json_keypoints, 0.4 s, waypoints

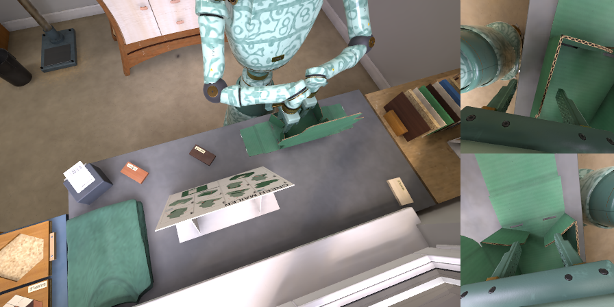R 397 -71 79, 2 0 -100, -100 9 -2, 61. L 334 54 42, 0 -1 -100, 100 -9 1, 71. Base. Camera 739 -452 872, -34 14 -93, 36 93 0
{"right": {"points": [394.6, -70.7, 199.1, 437.3, -74.9, 80.0, 357.0, -67.5, 78.3]}, "left": {"points": [333.9, 55.2, 161.7, 379.6, 50.5, 42.0, 289.3, 58.3, 41.5]}, "base": [0.0, 0.0, 0.000]}

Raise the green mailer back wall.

{"right": {"points": [396.2, -72.2, 189.0, 438.7, -77.0, 69.8, 357.7, -68.9, 68.4]}, "left": {"points": [335.9, 54.6, 173.3, 381.3, 49.8, 53.5, 291.2, 57.7, 53.2]}, "base": [0.1, 0.1, 0.000]}
